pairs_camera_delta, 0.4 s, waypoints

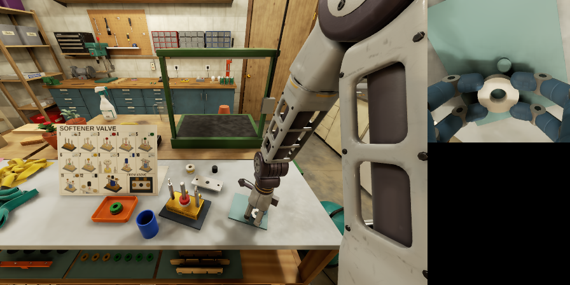R 162 273 584, 0 84 54, 60 -43 67, 26, tips 18 -22 131, 18 20 131, -18 19 131, -18 -20 131. Camera 551, 0 -84 -54

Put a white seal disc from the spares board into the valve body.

position x=-2 y=-13 z=-8 rotation rx=+0.0 ry=-0.2 rz=-0.1 grip=-15 thumb thumb_x=+0 thumb_y=+4 thumb_z=-2 index index_x=+0 index_y=-8 index_z=-4 middle middle_x=+0 middle_y=-7 middle_z=-4 ring ring_x=+0 ring_y=+9 ring_z=-4
